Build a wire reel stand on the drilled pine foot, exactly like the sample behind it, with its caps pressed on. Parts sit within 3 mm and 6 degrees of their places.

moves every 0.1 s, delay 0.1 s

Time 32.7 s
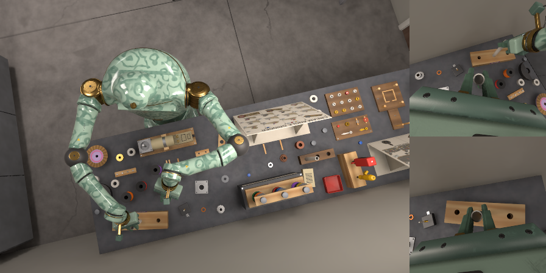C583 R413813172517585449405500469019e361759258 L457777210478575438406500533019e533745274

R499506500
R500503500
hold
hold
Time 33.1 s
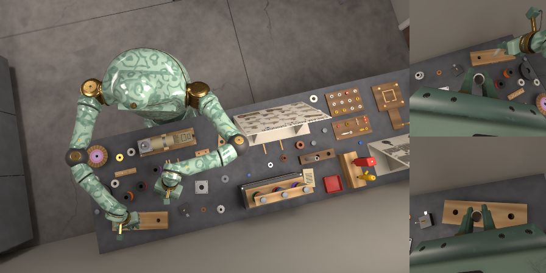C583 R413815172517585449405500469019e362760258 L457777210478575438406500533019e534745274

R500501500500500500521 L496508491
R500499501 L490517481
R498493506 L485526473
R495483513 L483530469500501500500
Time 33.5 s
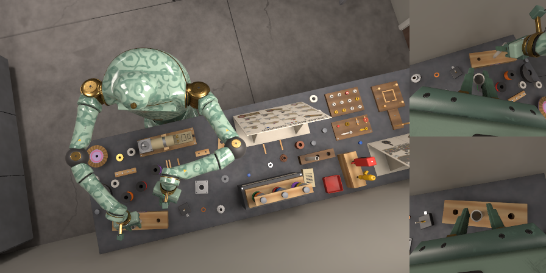C583 R413815173517585450405500469040e362760258 L454783204478576438405500533019e531747271

R493472521 L482531467500501500500
R491466528500499500521 L483531467
R489475529500495500500 L485528472500500500500
R487487528501490500500 L488522479
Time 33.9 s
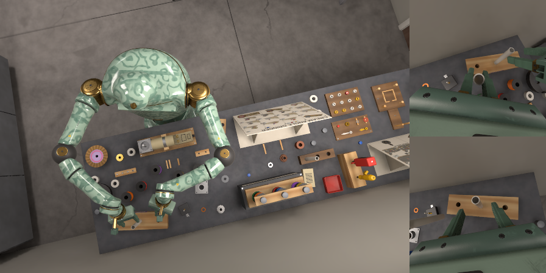C583 R409804182517584449405500468061e352751262 L447797190478577439406500533019e521756263

R483492533501485500500e461495517 L493514487
R479491539500482500500e456496522 L497508495
R478491543500481500500 L499503500
R479491542501481501500
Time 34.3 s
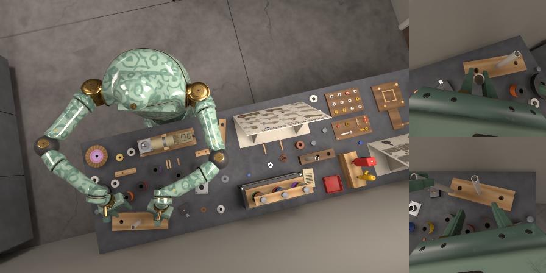C583 R401800196528584454415500447061e335748269 L445803184478577439406499533019e515761260

R482494536501484501500 L500501500
R486494527501488500500
R492496516501493500500
hold
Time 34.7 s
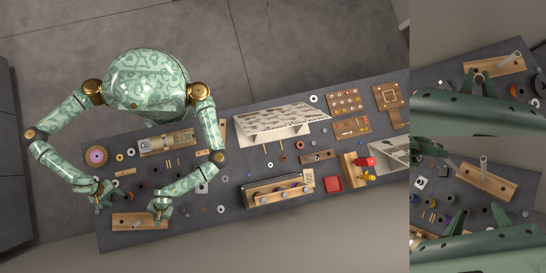C583 R394797210537584461428500431061e320751279 L445803184478576439406500533019e515762260

hold
hold
L491504490497501500500
L484508480495501501500
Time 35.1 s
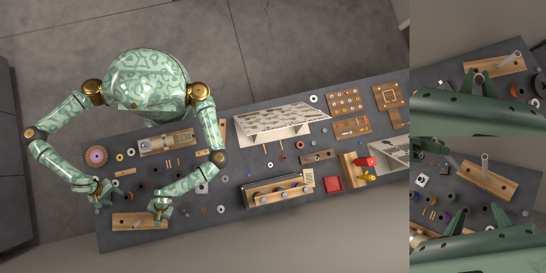C583 R394797211537585462428500430061e319751279 L445803184478576439406500533019e515762260

L488509484
L496506494498500501500
L500503502
L501502503500500500500
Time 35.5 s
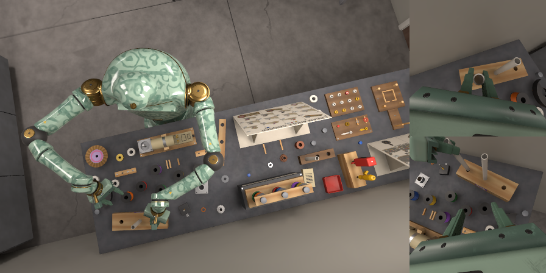C583 R394797210537585462428500430061e319751279 L440807178477573436406500534019e509765258

L500502498503500499500
L498502494506500497500
R500500501 L497502492508500497500
L497503492508500497500
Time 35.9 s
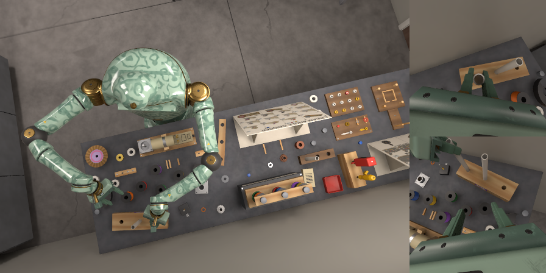C583 R394797211537585462428500430061e319751279 L440808177479578441406500534019e507765257

L497504492507500497500
L496504493507500497500
hold
L499500500
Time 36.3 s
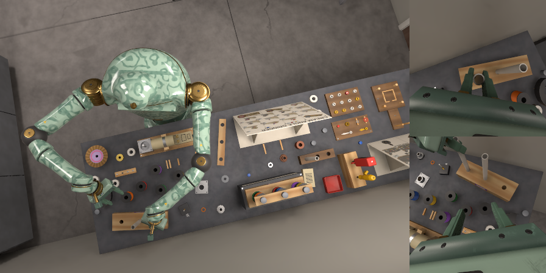C583 R394797211537585462428500430061e319751279 L439810173482585451406500534019e496766256

hold
hold
L500503500
L500506500e498498499
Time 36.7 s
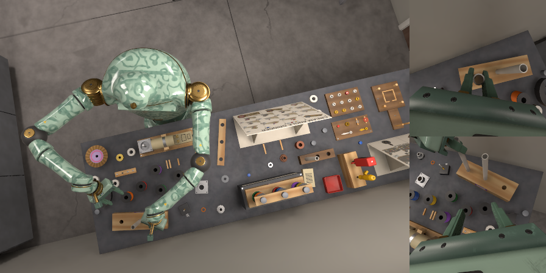C583 R394797211537585462428500430061e319751279 L439810173482585450406500534019e495766256

L500507500500499500500e499500500
L500506500
hold
hold
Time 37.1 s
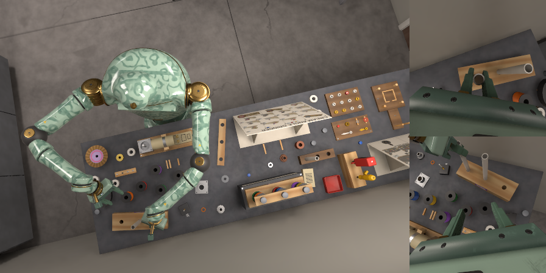C583 R394797211537585462428500430061e319751279 L439813173482585450406500534019e495767256

hold
L501500501500500500521
hold
hold
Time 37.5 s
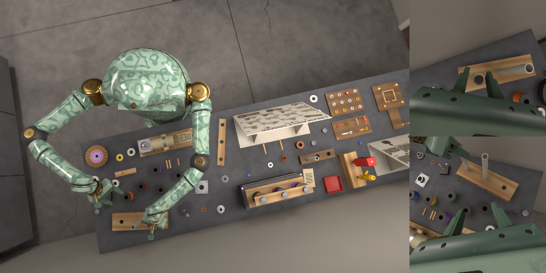C583 R394797211537585462428500430061e319751279 L439814173482585451406500534040e495767256

L500499500
L501495503
L503488509
L507478516
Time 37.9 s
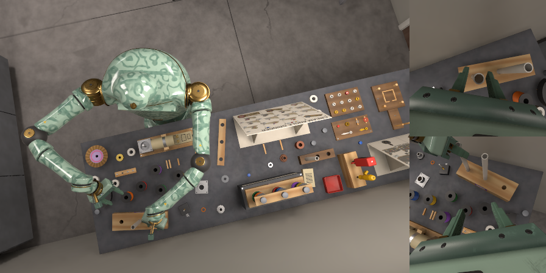C583 R394797211537585462428500430061e319751279 L439812174482585451406500534040e495766256

L510468524
L510467526499500500521
L509473522498500501500
L508476520497500501500e523482509
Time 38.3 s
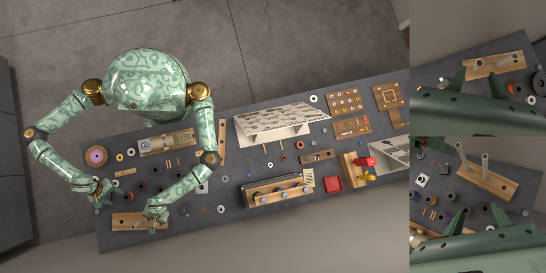C583 R394797211537585462429500430061e319751279 L443800184482584449406500533061e506759258

L509472522495500502500
L511467525494500502500
L512466527494501503500
L511466526494501503500
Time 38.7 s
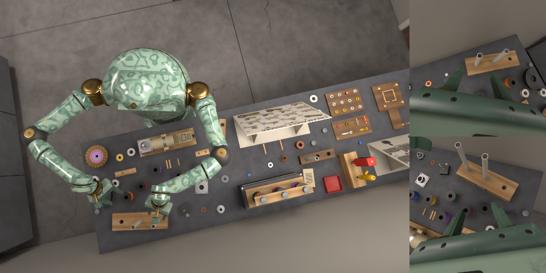C583 R394797211537585462429500430061e319751279 L447787193480579442406501534061e517751263

L511467525494500502500
L510469524494500502500
L508474520495500502500
L506483513497500501500
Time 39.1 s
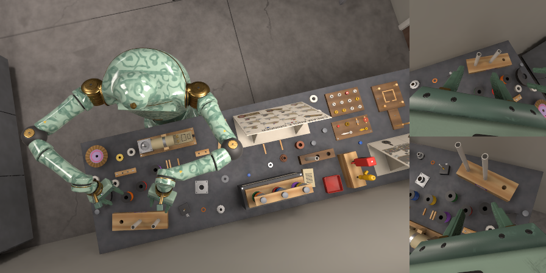C583 R394797211537585462429500430061e319751279 L451773204476572434406500534061e527745269

L502493506
hold
L500499500
hold
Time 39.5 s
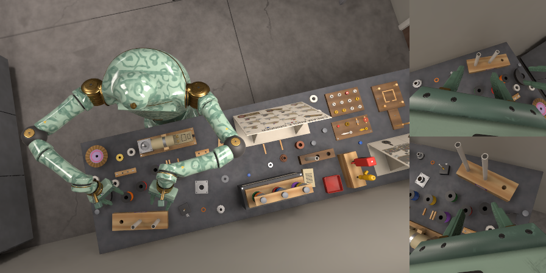C583 R394797211537585462428500430061e319751279 L452771206476570433406500534061e530744272

B499503505
B498511518
B495521535
B492529549
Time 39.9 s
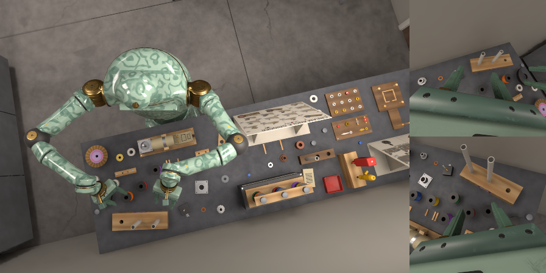C583 R402797210539585464431500427061e323751277 L460770208479571432405501530061e534744274

B491534557
B491534558
B492530551
B495522538
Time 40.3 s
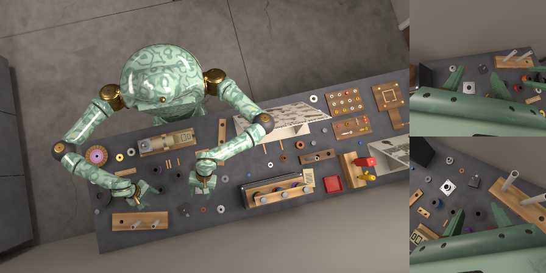C583 R442797212544585471444500417061e351751265 L500771219490570430401500514061e559744296

B498512521
B499508513
B500513521
B501523537
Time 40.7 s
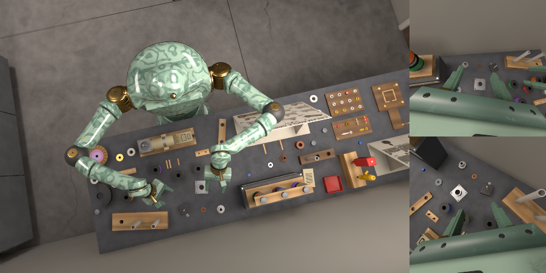C583 R457797213546585474450500413061e366751260 L514771225495571429400501507061e571744308

B501531551
L505500502 B500534558
B500533557
B501529549
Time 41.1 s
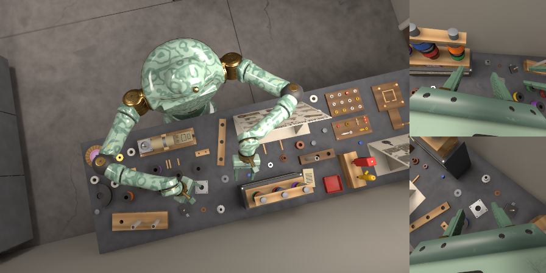C583 R495797220549585481464500407061e394751252 L549771240506570429400500491061e589744329

B501521536
B500511519
B501508513
B504514523
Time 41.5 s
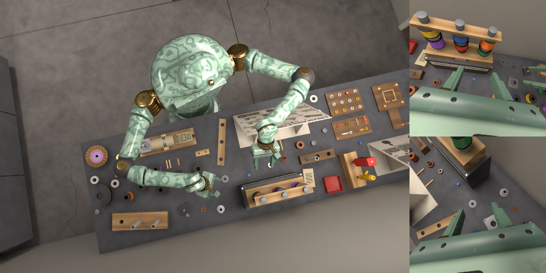C583 R515797226551585486473500404061e415751248 L568771251513570430402500482061e601744346

B507524539
B509532553
B510535559
B509533556
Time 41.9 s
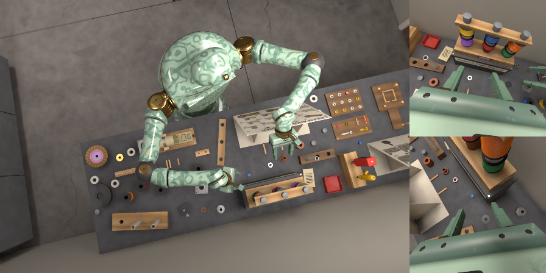C583 R545797235552585493486500401061e439751245 L594771267522570433405500469061e613744363

B508528546
B506519531
B503509515
B504507514
